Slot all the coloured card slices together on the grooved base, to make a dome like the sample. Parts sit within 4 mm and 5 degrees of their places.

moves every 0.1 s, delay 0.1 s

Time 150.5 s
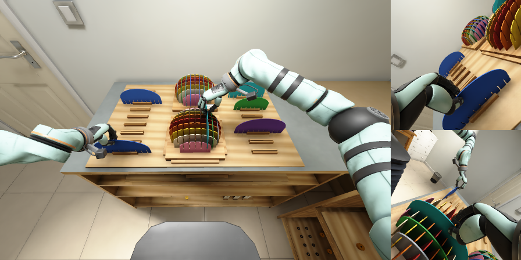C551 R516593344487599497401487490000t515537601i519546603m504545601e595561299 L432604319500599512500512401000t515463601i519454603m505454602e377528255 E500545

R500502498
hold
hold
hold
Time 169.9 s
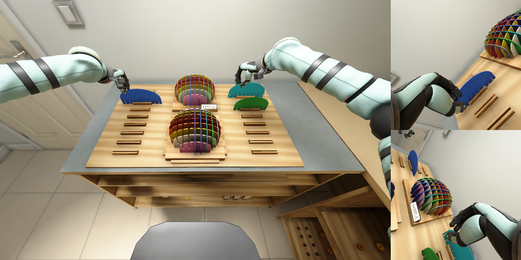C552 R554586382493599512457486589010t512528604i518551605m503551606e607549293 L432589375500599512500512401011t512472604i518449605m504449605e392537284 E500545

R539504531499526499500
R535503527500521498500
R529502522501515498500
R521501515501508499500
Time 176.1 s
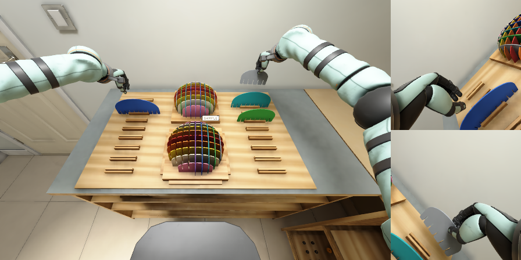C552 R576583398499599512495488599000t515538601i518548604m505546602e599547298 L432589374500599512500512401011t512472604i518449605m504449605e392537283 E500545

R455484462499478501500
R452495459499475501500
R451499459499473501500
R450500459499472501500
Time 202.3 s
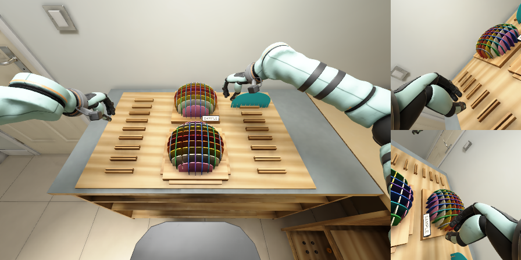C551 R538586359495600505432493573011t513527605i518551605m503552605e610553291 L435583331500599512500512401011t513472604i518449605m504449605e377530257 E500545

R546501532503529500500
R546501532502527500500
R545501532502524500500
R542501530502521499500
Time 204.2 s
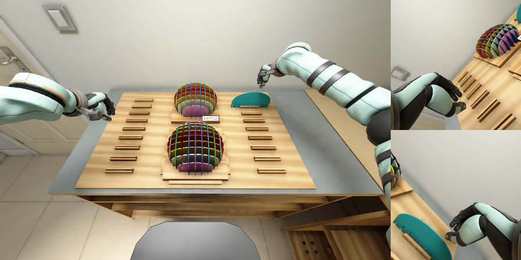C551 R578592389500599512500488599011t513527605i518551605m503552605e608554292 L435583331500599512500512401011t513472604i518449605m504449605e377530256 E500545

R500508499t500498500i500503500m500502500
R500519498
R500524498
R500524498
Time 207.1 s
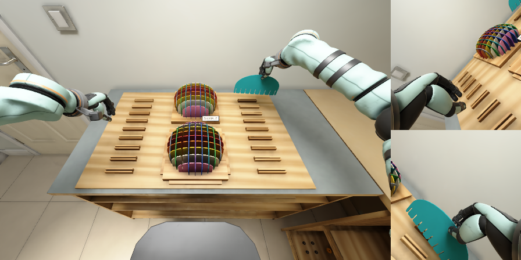C551 R577580388500599512496488599000t515538601i519548603m503546603e609548292 L435583331500599512500512401011t513472604i518449605m504449605e377530257 E500545

R462477469499476501500
R457491465499474501500
R456498464499473501500
R456499465499472501500
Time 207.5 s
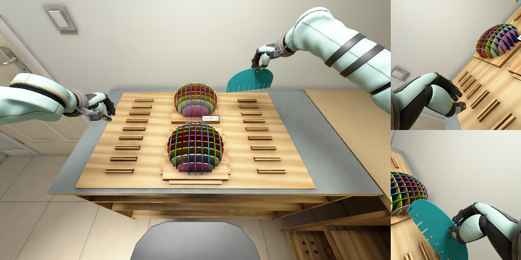C551 R561570376495599511464488593000t515538601i519548603m503546603e612545290 L435583331500599512500512401011t513472604i518449605m504449605e377530257 E500545

R457500466499471502500
R458500466499471502500
R459500467499471501500
R459499467499471501500
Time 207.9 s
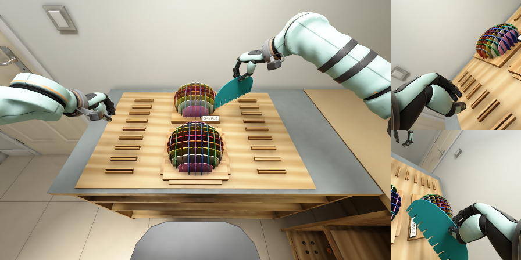C551 R542570361490599508429488569000t515538601i519548603m503546603e611548290 L435583331500599512500512401011t513472604i518449605m504449605e377530257 E500545

R458499467499471502500
R457500466499471502500
R455500464499472501500
R454499463499473501500
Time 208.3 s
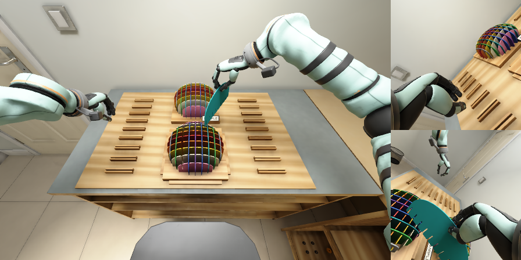C551 R526569349487599503408487538000t515538601i519548603m503546603e604552295 L435583331500599512500512401011t513472604i518449605m504449605e377530257 E500545

R455499465499476501500
R459499467499480501500
R466499472499485501500
R473499477499490501500
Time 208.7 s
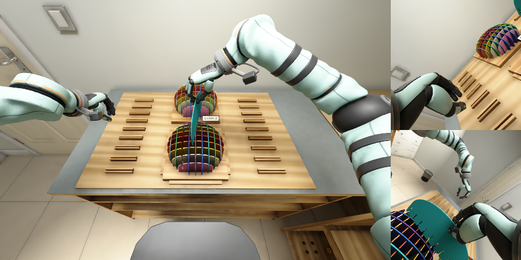C551 R505570332487599496401487498000t515538601i519548603m503546603e592553301 L435583331500599512500512401011t513472604i518449605m504449605e377530257 E500545

R481499483
R488498489
R495498494
hold
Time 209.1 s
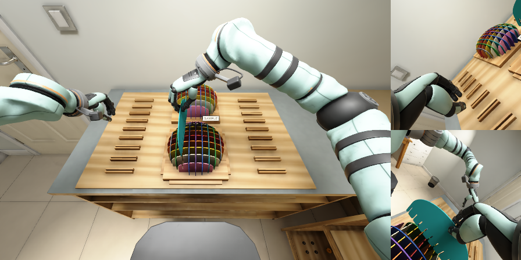C551 R495570324487599494402486489000t515538601i519548603m503546603e586553303 L435583331500599512500512401011t513472604i518449605m504449605e377530257 E500545

hold
hold
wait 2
R502499499
hold
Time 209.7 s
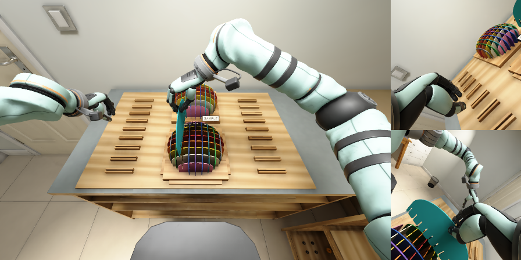C551 R494570324486599494402486489000t515538601i519548603m503546603e586554303 L435583331500599512500512401011t513472604i518449605m504449605e377530257 E500545

hold
hold
R503503499502497504500
R504508499503495508500
R503511499502497506500
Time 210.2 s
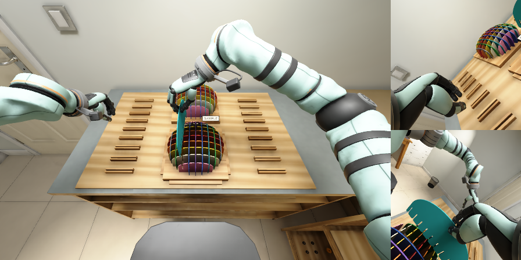C551 R495570324486599494402485489000t515538601i519548603m503546603e587555303 L435583331500599512500512401011t513472604i518449605m504449605e377530257 E500545

R502511499501499502500
R501507499
R500503499
hold
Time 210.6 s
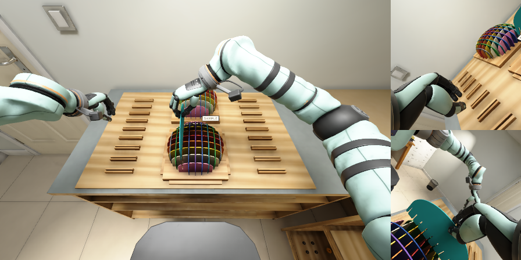C551 R495575324479598496404479484000t515538601i519548603m503546603e588561302 L435583331500599512500512401011t513472604i518449605m504449605e377530257 E500545

hold
hold
R502501499
R501504499
R501506498
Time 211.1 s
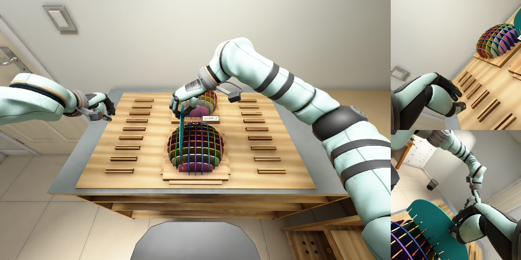C551 R495576324479598496404479484000t515538601i519548603m503546603e588562302 L435583331500599512500512401011t513472604i518449605m504449605e377530257 E500545

R501508498
R501512499
R501516499
R501521499
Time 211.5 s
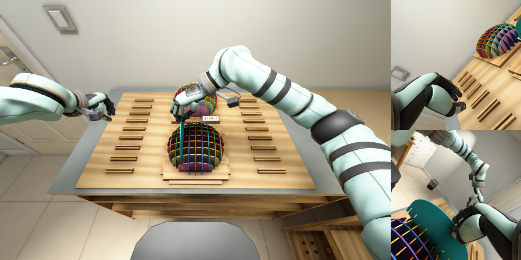C551 R495580324479598496404479484000t515538601i519548603m503546603e588565301 L435583331500599512500512401011t513472604i518449605m504449605e377530257 E500545

R501524499
R501524498
R501521499
R501514499500500500500
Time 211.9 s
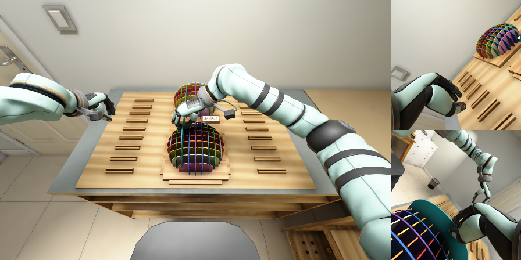C551 R495591324479598496404479484000t515538601i519548603m503546603e588571299 L435583331500599512500512401011t513472604i518449605m504449605e377530257 E500545

R501508499
hold
hold
hold
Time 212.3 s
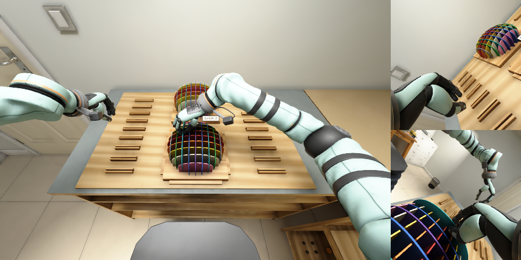C551 R495596324479598496404479484000t515538601i519548603m503546603e588574298 L435583331500599512500512401011t513472604i518449605m504449605e377530257 E500545

Rt498493501i500504500m500504500
Ri499504500
Rt498492501i499504500m501504500
Ri499504500m500505501
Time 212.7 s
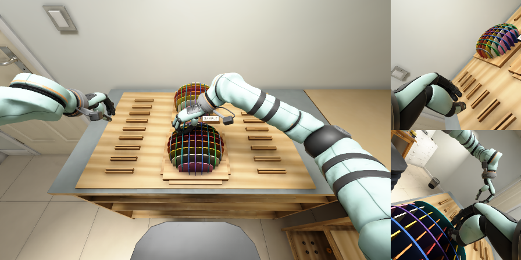C551 R495596324479598496404479484003t514534602i519550603m503548602e588574298 L435583331500599512500512401011t513472604i518449605m504449605e377530257 E500545

Rt499497501i500501501m500502501
Rt499499502i500497501m500500502
Rt499499501i500496500
Rt499499501i500498500
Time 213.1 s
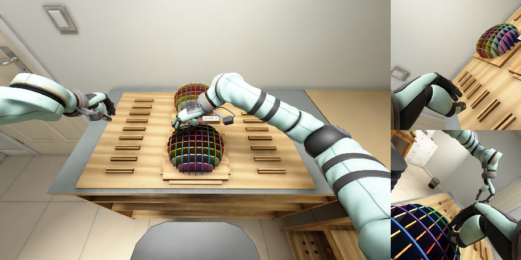C551 R495596324479598496404479484011t513529603i518552604m504552604e588574298 L435583331500599512500512401011t513472604i518449605m504449605e377530257 E500545

Ri500500501
Ri500500501
Rt500498501i500501501
hold
R501498499t500497501
R501493499
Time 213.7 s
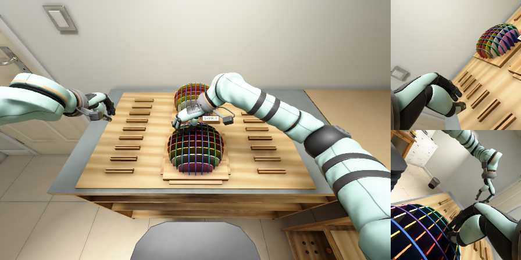C551 R495596324479598496404479484011t512528604i518551605m504551605e588574298 L435583331500599512500512401011t513472604i518449605m504449605e377530257 E500545

R501487499t501498501
R501480498t501500500
R501475498t500502499
R501476499
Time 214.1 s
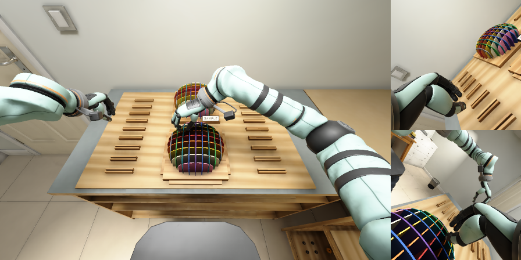C551 R495590324479598496404479484013t513526605i518551605m504551605e588571299 L435583331500599512500512401011t513472604i518449605m504449605e377530257 E500545

R501480499
R501487499
hold
hold
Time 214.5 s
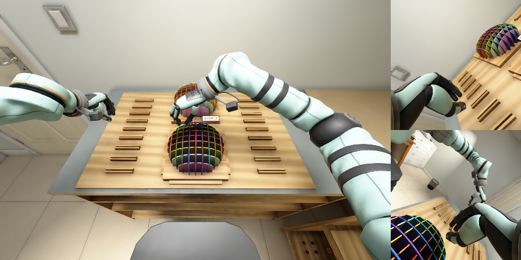C551 R495583324479598496404479484011t512528604i518551605m504551605e588566300 L435583331500599512500512401011t513472604i518449605m504449605e377530257 E500545

hold
R509498499500501500500t500494500i500506500m500507500 Lt500506500i500494500m500494500
R519496499500503500500t500488500i500512500m500512500 Lt500512500i500488500m500489500
R530495500500505500500t500486500i500513500m500513500 Lt500513500i500487500m500487500
R540493500500507500500
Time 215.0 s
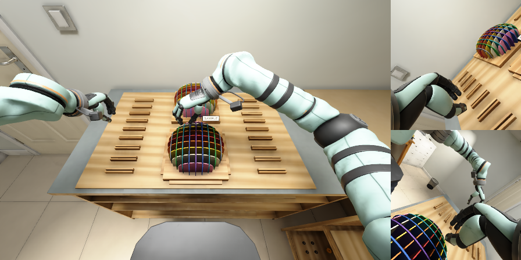C551 R499582324479598496403479486022t512523604i518557605m504557605e592566299 L435583331500599512500512401022t513478604i518443605m504443605e377530257 E500545

R548492500499509500500 Lt500505500
R554491500499511499500
R557491500499512499500
R557491500499513499500
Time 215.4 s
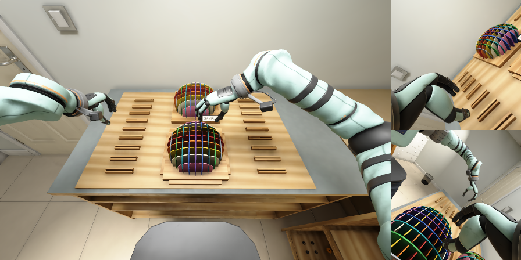C551 R516580325479598498402479497040t512513604i518565605m504565605e609563290 L435583331500599512500512401039t512486604i518435605m504435605e377530257 E500545

R556491500499513499500
R554491501499512499500
R547492500499509499500
R539494500500507499500
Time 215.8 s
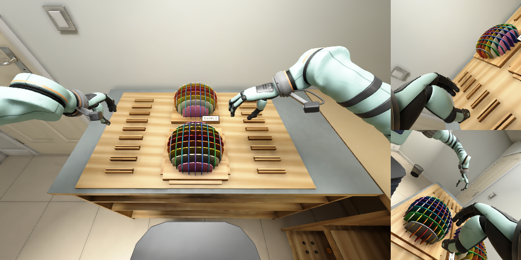C551 R543576326480598502404480519040t512513604i518566605m504565605e625558275 L435583331500599512500512401040t512487604i518435605m504434605e377530257 E500545

R530495501500505499500
R521495500500503499500
R511497499
hold
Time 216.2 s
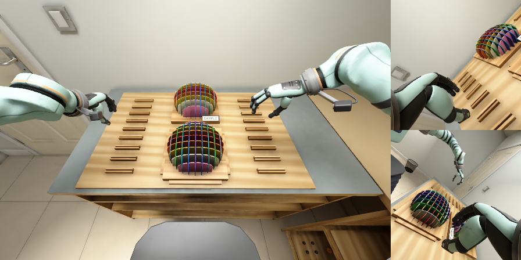C551 R557574326481598503405481527040t512513604i518566605m504565605e631554266 L435583331500599512500512401040t512487604i518435605m504434605e377530257 E500545

R500499499
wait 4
R499499499 L499499499
hold
hold
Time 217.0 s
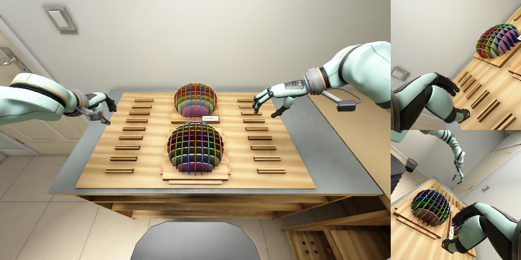C551 R558574326482598503405481527040t512513604i518566605m504565605e631554265 L435583331500599512500512401040t512487604i518435605m504434605e377530257 E500545

hold
hold
hold
hold
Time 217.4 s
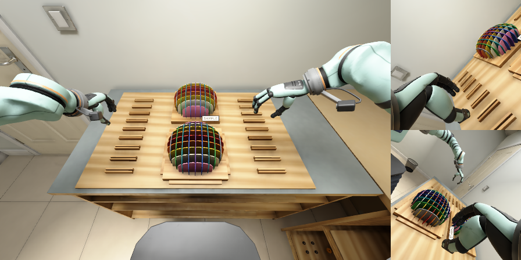C551 R558574326482598503405481527040t512513604i518566605m504565605e631554265 L435583331500599512500512401040t512487604i518435605m504434605e377530257 E500545

hold
hold
hold
hold
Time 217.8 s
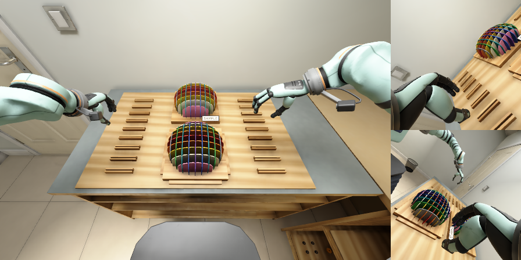C551 R558574326482598503405481527040t512513604i518566605m504565605e631554265 L435583331500599512500512401040t512487604i518435605m504434605e377530257 E500545

done
